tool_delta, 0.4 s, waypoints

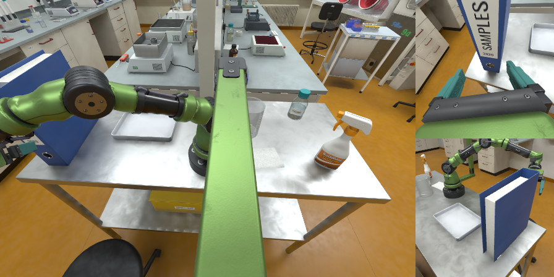R -549 373 310, -30 57 76, 93 0 37, 94. Camera 548, 0 72 70, 100 0 0

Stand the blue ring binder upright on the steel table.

R495505481506493495500
